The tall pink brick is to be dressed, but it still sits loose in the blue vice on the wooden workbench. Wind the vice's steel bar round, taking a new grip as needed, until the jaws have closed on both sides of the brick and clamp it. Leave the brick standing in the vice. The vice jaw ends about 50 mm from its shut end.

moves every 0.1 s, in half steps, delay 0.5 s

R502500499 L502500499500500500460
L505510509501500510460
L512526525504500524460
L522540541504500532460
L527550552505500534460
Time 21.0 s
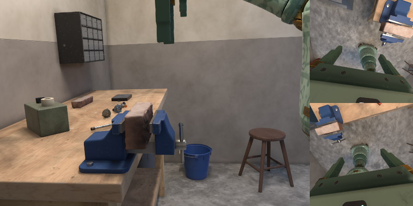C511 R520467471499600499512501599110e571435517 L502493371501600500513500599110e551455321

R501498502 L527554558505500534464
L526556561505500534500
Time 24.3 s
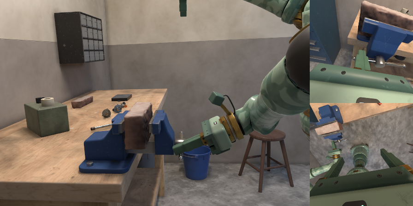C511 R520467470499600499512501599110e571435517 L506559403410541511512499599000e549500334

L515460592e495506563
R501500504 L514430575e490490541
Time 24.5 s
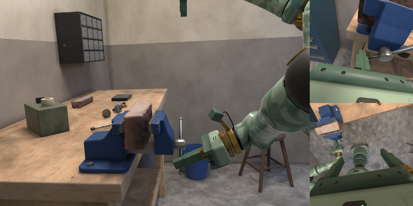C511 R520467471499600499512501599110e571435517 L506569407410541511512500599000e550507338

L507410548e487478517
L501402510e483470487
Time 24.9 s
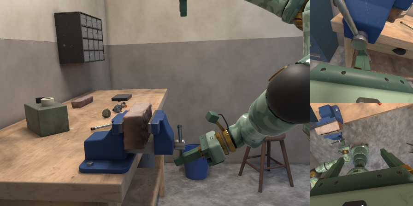C511 R520467470499600499512501599110e571435517 L508571423410542510511500599000e551514353

R502498499 L486444425e494460422
L484478411e504466415
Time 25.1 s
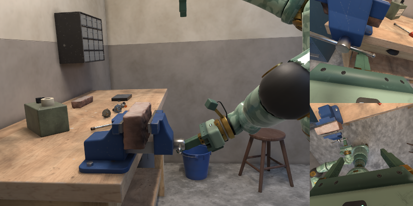C511 R520467471499600499512501599110e571435517 L509563430410543510511500599000e550513358

L484508406e513474418
L484540413e519490435
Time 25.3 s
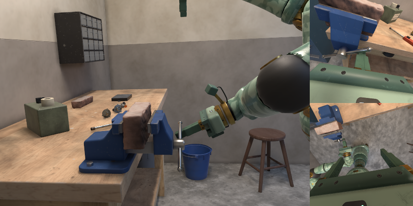C511 R520467471499600499512501599110e571435517 L509552428411543511512500599000e547508354

L490570430e521508460
L493586460e515526495
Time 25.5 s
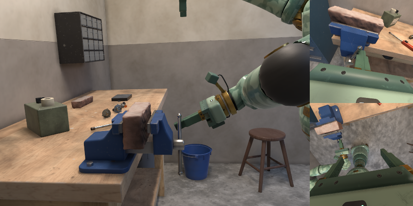C511 R520467471499600499512501599110e571435517 L508546421410543511512499599000e547504345

L499596496e509540527
L505592530e506552553
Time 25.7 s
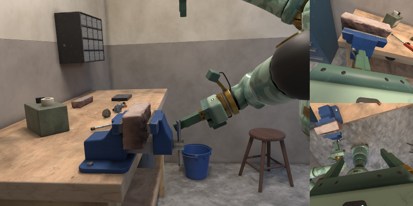C511 R520467471499600499512501599110e571435517 L507546414411543512513499599000e547502341

R500500500 L512578555e506552570
L513548580e503544581
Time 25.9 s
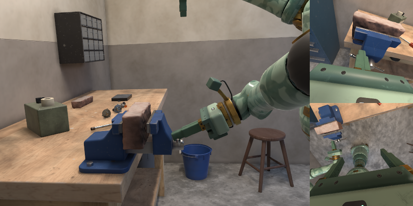C511 R520467471499600499512501599110e571435517 L506551406410542512513499599000e549501334

L515516592e502532584
L516482594e499516574
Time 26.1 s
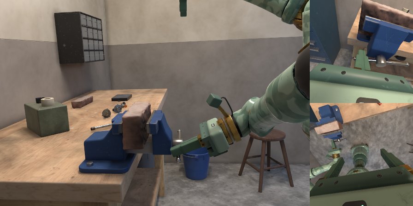C511 R520467471499600499512501599110e571435517 L505560403410541512512499599000e551503332

L516454587e494502559
L512428570e489488537
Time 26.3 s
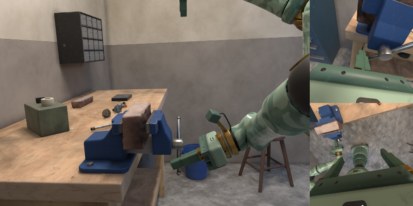C511 R520467471499600499512501599110e571435517 L505569408409541511512499599000e551508338

L505408542e485476513
L499402503e483468480
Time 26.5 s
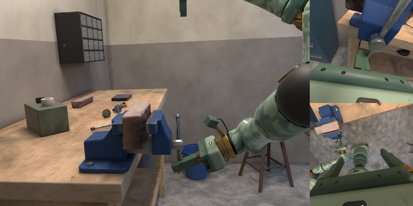C511 R520467470499600499512501599110e571435517 L506573416410541510511500599000e552513346

L492404469e483464455
L487424441e487462435
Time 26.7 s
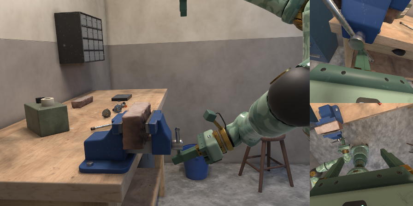C511 R520467470499600499512501599110e571435517 L507570425410542510511500599000e552515353

L485450421e497462419
L485484408e506468416
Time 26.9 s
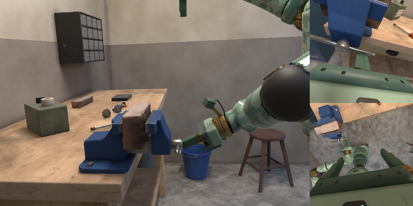C511 R520467471499600499512501599110e571435517 L508563431410543510511500599000e551514357

R502498499 L484516406e515478422
R501498497 L485548414e520494439
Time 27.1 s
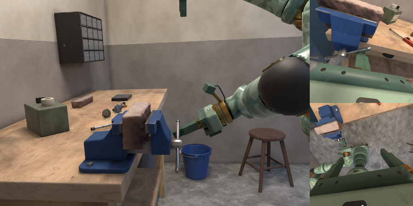C511 R520467471499600499512501599110e571435517 L508553429410543511512500599000e549511356

L490572436e519510467
L496590468e515528501
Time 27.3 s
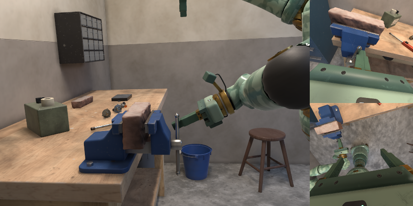C511 R520467471499600499512501599110e571435517 L507546422410543511512500599000e548507349

L501594502e510542532
L506584532e505546553
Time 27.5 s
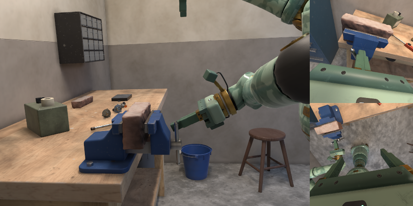C511 R520467471499600499512501599110e571435517 L505547411410543512513499599000e549503335

L510566549e503544562
R500500500 L511542560e503536562
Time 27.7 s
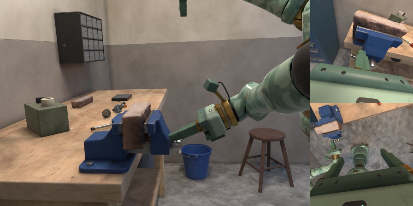C511 R520467471499600499512501599110e571435517 L504554405410542512513499599000e551503331

L511522561e501526556
L512506555e501516548
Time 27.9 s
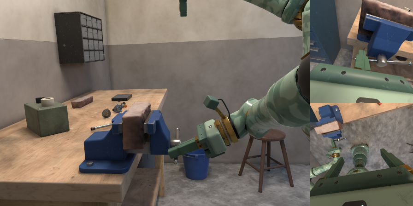C511 R520467471499600499512501599110e571435517 L503561404410541511512499599000e552505332

L509498548e500510538
L509492541e500506532
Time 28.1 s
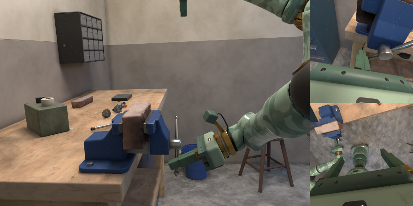C511 R520467471499600499512501599110e571435517 L503569408410541511512500599000e552510338

L509490535
L507492527
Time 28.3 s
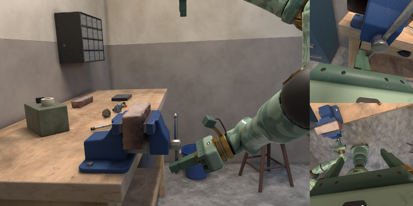C511 R520467471499600499512501599110e571435517 L504573414410542510511500599000e553514344

L507494521
L506496519
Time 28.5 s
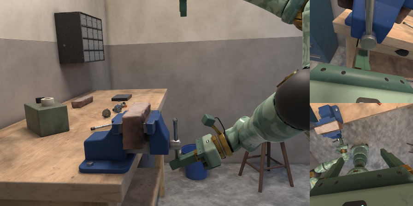C511 R520467471499600499512501599110e571435517 L505573419410542510511500599000e553516349

hold
L509496514500502500540
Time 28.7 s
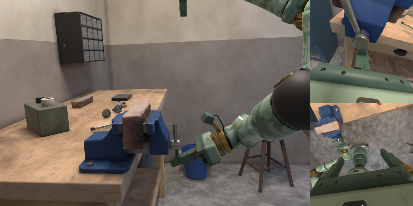C511 R520467470499600499512501599110e571435517 L505573421410542510511500599000e553516352

L516498484500502500540
L530496455500504500540e506496448
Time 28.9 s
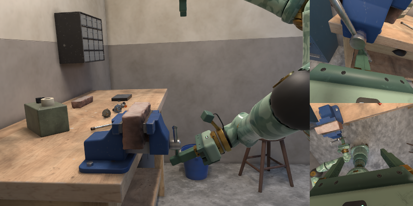C511 R520467470499600499512501599110e571435517 L505572422410542510511500599000e553516353

L553482464502504499536e509498449
L563470467e517506455
L563468480e519512469
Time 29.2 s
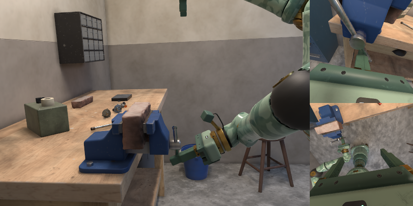C511 R520467470499600499512501599110e571435517 L505572422410542510511500599000e553516353

L553472483
R500500500 L542478488
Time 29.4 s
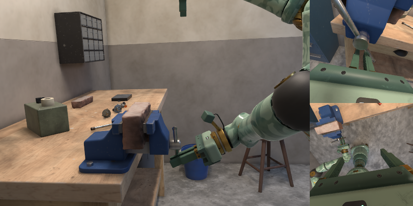C511 R520467470499600499512501599110e571435517 L505572419410542509510501599029e553516350

L532484494
L516492499
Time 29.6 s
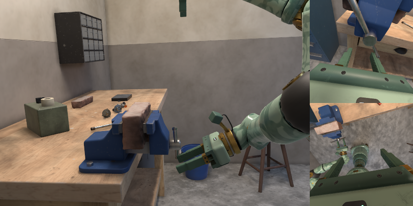C511 R520467471499600499512501599110e571435517 L511571415410543511512500599066e554516344

hold
hold
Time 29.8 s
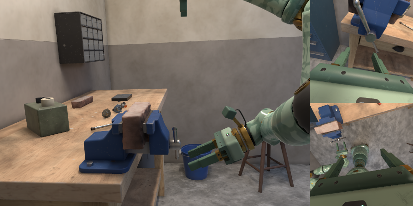C511 R520467471499600499512501599110e571435517 L518567413410543511512499599065e556517340

hold
hold
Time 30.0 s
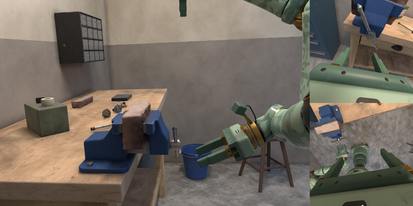C511 R520467470499600499512501599110e571435517 L523565411410543511512499599065e558519338

hold
hold
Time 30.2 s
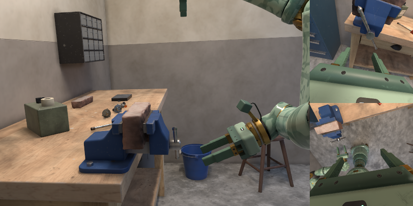C511 R520467471499600499512501599110e571435517 L525564411410543511512500599065e559519337

hold
hold
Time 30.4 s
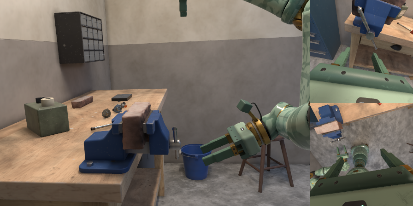C511 R520467471499600499512501599110e571435517 L525564411410543511512500599065e559520337

hold
hold
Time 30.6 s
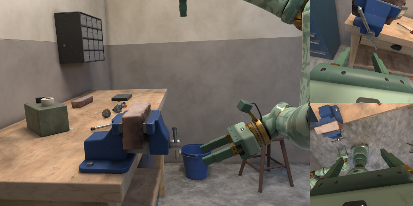C511 R520467471499600499512501599110e571435517 L525564411410543511512500599065e559520337

hold
hold
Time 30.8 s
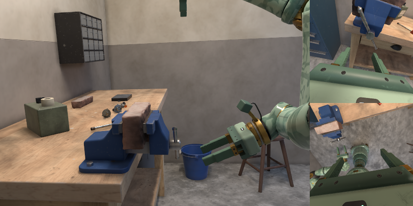C511 R520467471499600499512501599110e571435517 L525564411410543511512500599065e559520337

hold
hold
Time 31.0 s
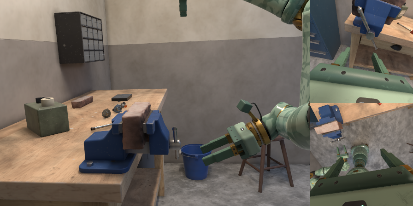C511 R520467471499600499512501599110e571435517 L525564411410543511512500599065e559520337

done
